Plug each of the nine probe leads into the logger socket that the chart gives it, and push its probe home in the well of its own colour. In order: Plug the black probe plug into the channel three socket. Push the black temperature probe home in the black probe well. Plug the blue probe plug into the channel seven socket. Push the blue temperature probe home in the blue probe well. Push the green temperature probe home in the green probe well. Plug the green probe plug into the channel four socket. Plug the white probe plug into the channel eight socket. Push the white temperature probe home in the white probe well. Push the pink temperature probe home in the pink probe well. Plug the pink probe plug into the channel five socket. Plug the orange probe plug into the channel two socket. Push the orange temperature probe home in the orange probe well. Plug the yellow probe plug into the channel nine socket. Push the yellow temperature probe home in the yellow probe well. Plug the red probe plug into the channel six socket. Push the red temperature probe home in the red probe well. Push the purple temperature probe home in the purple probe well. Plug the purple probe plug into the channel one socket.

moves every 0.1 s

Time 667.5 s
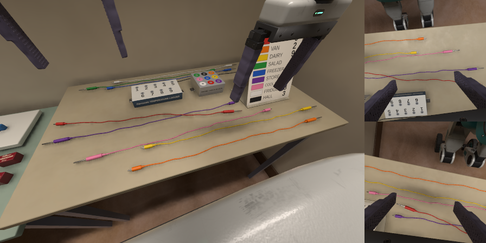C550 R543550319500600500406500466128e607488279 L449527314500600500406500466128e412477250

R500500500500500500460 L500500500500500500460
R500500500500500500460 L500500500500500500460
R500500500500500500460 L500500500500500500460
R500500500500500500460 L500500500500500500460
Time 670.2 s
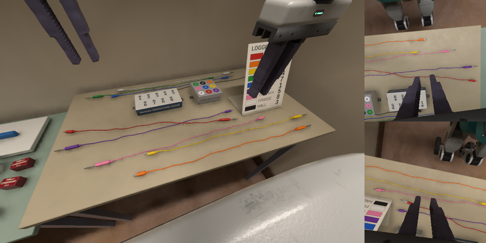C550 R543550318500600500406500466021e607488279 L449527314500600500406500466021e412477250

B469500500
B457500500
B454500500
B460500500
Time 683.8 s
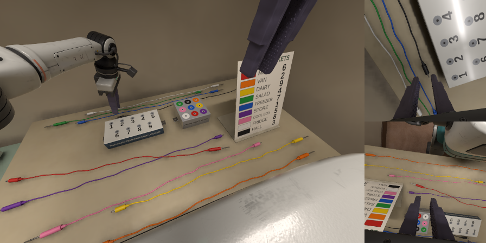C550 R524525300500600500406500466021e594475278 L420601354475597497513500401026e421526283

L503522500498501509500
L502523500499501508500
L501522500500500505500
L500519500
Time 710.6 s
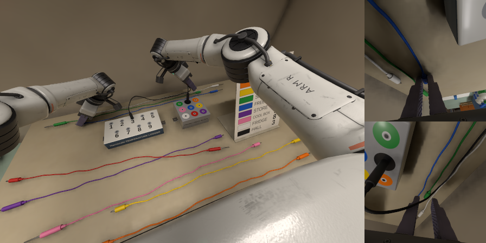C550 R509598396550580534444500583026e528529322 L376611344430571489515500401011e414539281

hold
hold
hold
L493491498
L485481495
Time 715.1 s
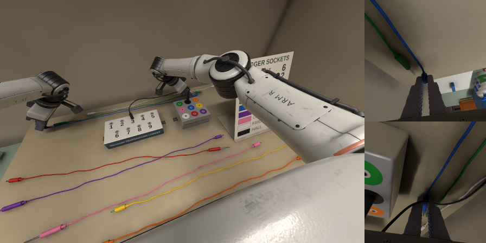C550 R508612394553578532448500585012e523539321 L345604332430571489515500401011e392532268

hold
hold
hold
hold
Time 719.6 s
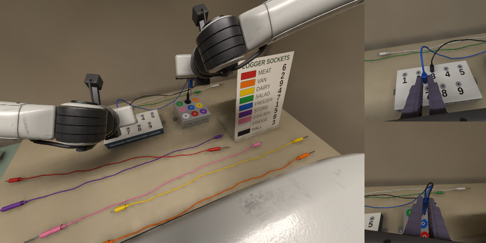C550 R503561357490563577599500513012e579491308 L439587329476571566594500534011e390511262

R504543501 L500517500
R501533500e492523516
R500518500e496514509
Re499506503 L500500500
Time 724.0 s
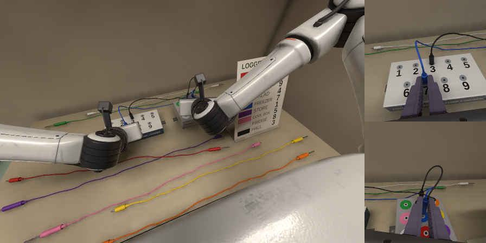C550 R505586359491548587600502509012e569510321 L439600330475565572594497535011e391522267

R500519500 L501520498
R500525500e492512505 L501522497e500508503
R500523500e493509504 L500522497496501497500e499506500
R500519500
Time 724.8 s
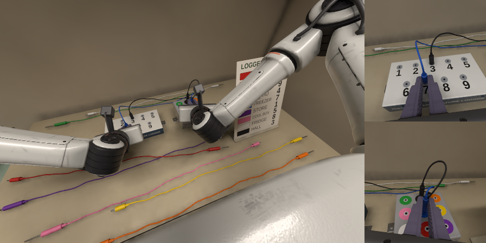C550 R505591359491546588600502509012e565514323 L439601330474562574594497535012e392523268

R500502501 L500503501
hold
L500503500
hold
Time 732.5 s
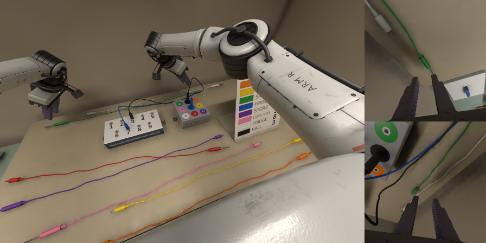C550 R501595400543580542429501571031e526526321 L353598344440580497505500400029e398529273

R499520500501499500500
R499507500
hold
hold
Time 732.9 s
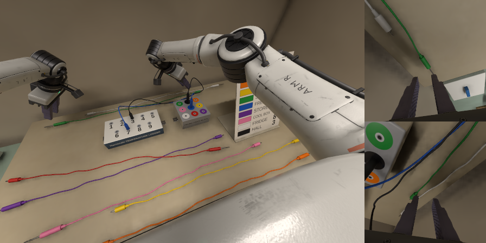C550 R501598400543580543429500570031e526528321 L353598344440580497505500400029e398529273

L501509500500501505500
L502518499500501509500
L502523499499501509500
L501523500500500507500
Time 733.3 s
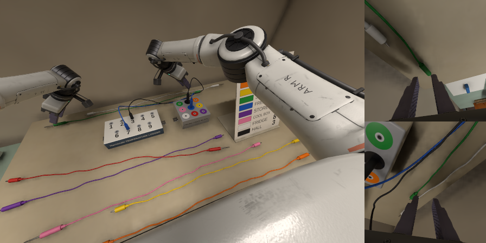C550 R501598400542580543429500570031e526528321 L353606344431573497504500400029e400532274

L501521500500500504500
L501517500e503515501
L500510500e500511500
hold
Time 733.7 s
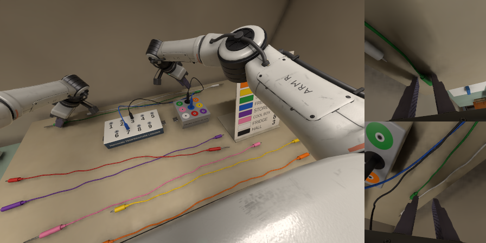C550 R501598400542580543429500570031e526528321 L354611344429571497504500400029e402538275

hold
L499502500500500500500
L499502500500500500471
hold
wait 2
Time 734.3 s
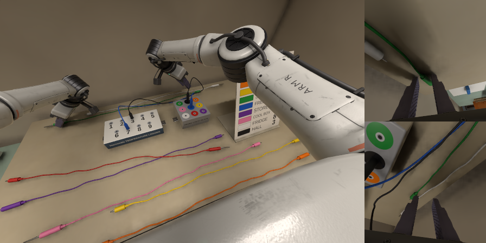C550 R501598400542580543429500570031e526528321 L354611344429571497504500400018e402538275

hold
hold
hold
hold
L496490499
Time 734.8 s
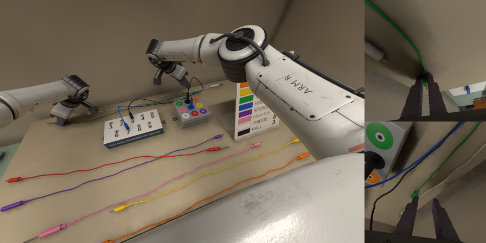C550 R501598400542580543429500570031e526528321 L354611344429570497504500400012e402538275

L490480496
L475480490
L463489486
L462496487
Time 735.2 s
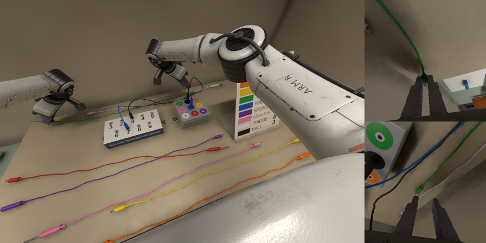C550 R501598400542580543429500570031e526528321 L344604340429571497504500400012e395533271

L472499490
L485499494
hold
hold
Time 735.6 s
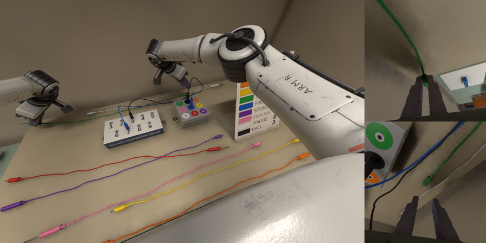C550 R501598400542580543429500570031e526528321 L336604338430571497504500400012e391533268

hold
R497508499503500497500
R495517497507500494500
R494523496507500494500
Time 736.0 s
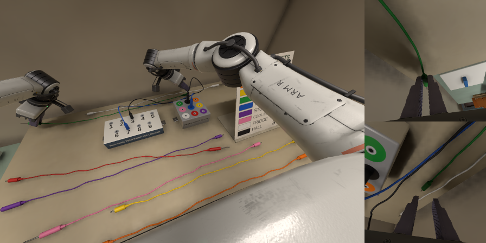C550 R499603399547574548429500570031e524530320 L336604338429571497504500400012e391533268

R496522497505500495500
R498521499503500497500
R499517500
R500510500
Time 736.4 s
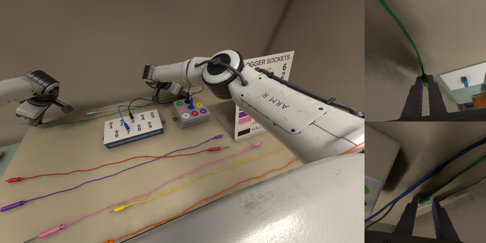C550 R499611398549571550429500570031e519538318 L336604338429571497504500400012e391533268

hold
hold
R500501500500500500469
hold
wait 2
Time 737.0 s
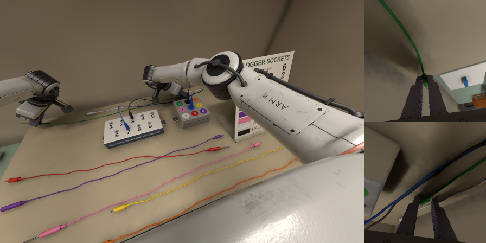C550 R499611398550571551429500570016e519538319 L336604338429571497504500400012e391533268

hold
hold
hold
hold
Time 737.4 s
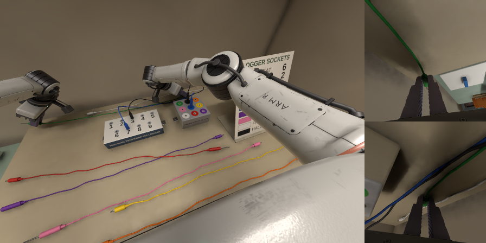C550 R498611398550571551429500570012e519538318 L336604338429571497504500400012e391533268

hold
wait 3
R500486497499502501500 L501486501500500499500
R501468494498503502500 L503469501500500498500
R502449490497505503500 L508451500500501495500
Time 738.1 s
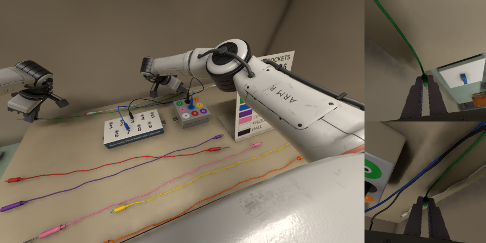C550 R499602396549573548431500572012e521533319 L337595338431572498504500400012e391529267

R502439486496507504500 L515442499500501492500
R500435481496508504500 L527442500500501487500
R499436477495509505500 L540450499500502481500
R497438471494512507500 L555464498500502475500
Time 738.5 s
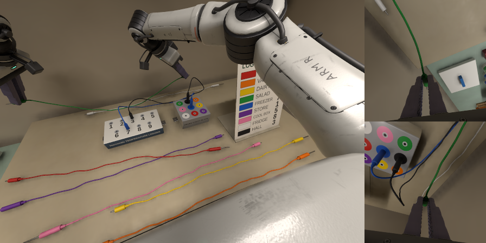C550 R498574388549579537440499580012e525516319 L351571338450586500501500400012e389516263

R495441465494514508500 L566477497500503470500
R489449457494516510500 L573487495499503469500
R484457449493519513500 L575492493498503469500
R476471442493523516500 L576494491498503469500
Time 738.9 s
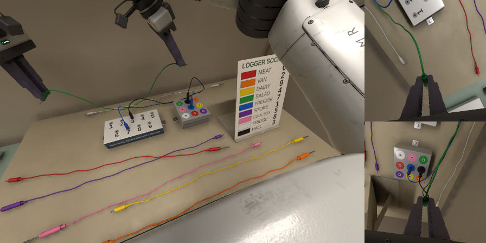C550 R492553368540590517463499593012e526504314 L383565336493600501496500400012e389512261

R468485439493525519500 L576494490498503469500
R461495441495527520500 L573496489498502469500
R455500447497528521500 L567499488497502471500e490514496
R451502457499528522500 L549507490498502478500
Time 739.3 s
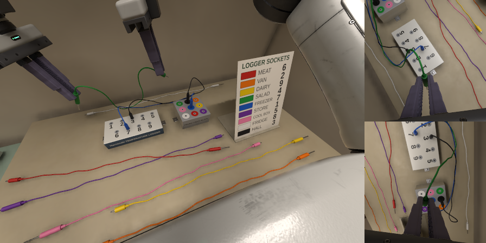C550 R475551344515599501502498600012e532499314 L412564331534594498492500400012e386516260

R450501466501528523500 L530513494498501486500
R451502477503528523500 L514511497
R454502486506528522500e513493499
R459501496508528521500
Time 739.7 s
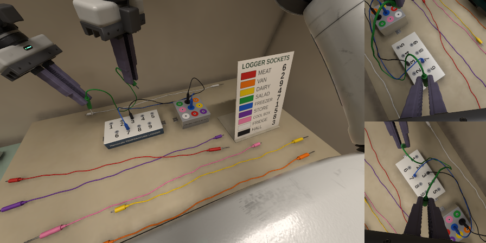C550 R455551335485598509543499590012e538497314 L418567330542591496491500400012e384520259

R465500504510527520500
R473501511512527519500
R482502516514527517500
R492504519516527515500
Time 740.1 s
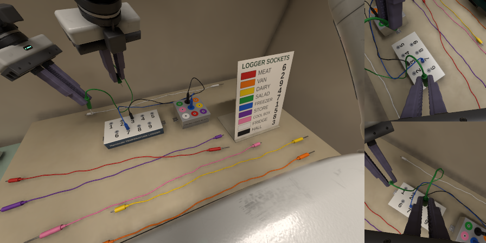C550 R445551340469588537576499565012e541492312 L418567330542591496491500400012e384520259

R501510520516526513500
R508525517515523510500
R512540514513520507500
R510548509509513505500
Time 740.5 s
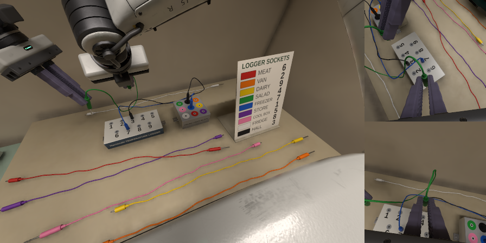C550 R449564347474573564592500538012e538488308 L418567330542591496491500400012e384520259

R506551505505507502500e481514505
R503551502e481519507
R500549500e483522509
R500543500e487521509
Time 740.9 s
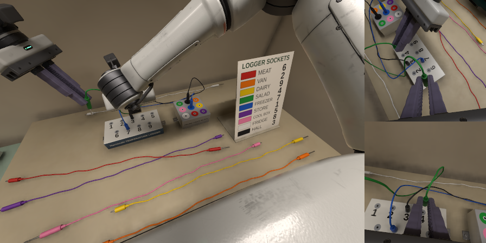C550 R450586348476571567594499535012e529496311 L418567330542591496491500400012e384520259

R500533500e490518507
R500518499e495510503
Re499503501
R500500500
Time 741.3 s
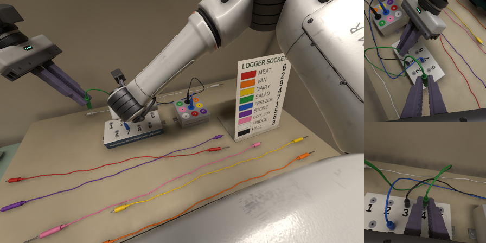C550 R450593347476571567594500535012e526501313 L418567330542591496491500400012e384520259

hold
hold
R500502501500500502500
R501505502
R501508501499500502500
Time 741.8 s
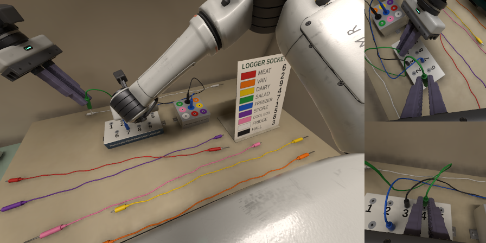C550 R450594348475570567594501535012e527502314 L418567330542591496491500400012e384520259

R500508500
R500509500500500500500
R500509500
R500509500
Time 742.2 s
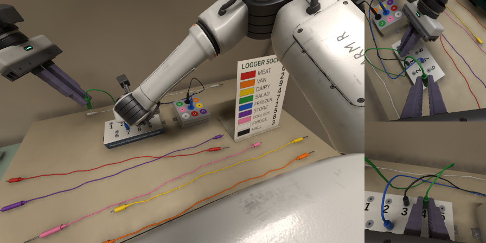C550 R450597348474570566594502535012e526505315 L418567330542591496491500400012e384520259

hold
hold
hold
R500511499
R501518499e494508501
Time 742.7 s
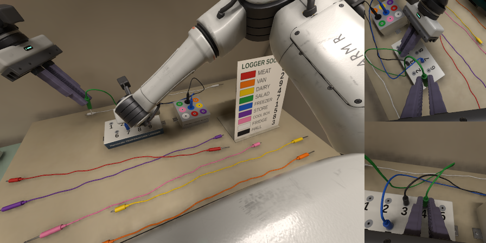C550 R450598348474569567594502534012e526506315 L418567330542591496491500400012e383520259

R501521498
R501521497 L499502502500500499500
R501518497
R501517498
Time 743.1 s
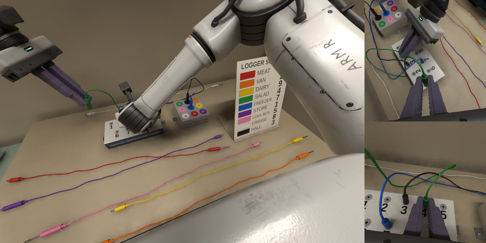C550 R450600349473567569594502534012e524507316 L418567330542591496491500400012e383521259

R500509499
R500501501495499498500
R500499501
hold
